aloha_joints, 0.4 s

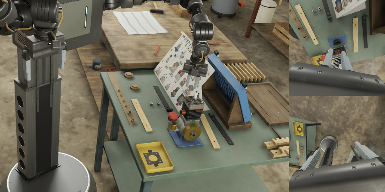R joints -29 146 46 97 -83 47 136, 477 -353 1391, 0 0 -100, 0 -100 0, 110. L joints 106 54 -122 97 -70 7 -105, 508 441 1065, 0 0 -100, 83 55 1, 26. Torso joints 887. Base. Camera 1392 -956 2086, -52 63 -57, 69 71 15
[1.851, 0.936, -2.127, 1.690, -1.226, 0.120, -1.829, 0.23, -0.503, 2.556, 0.794, 1.692, -1.453, 0.813, 2.376, 1.00, 0.887, 0.000, 0.000, 0.000]

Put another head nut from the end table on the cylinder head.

[1.719, 1.123, -2.080, 1.960, -1.194, -0.079, -1.076, 0.23, -0.502, 2.555, 0.795, 1.694, -1.453, 0.812, 2.378, 1.00, 0.887, 0.000, 0.000, 0.000]
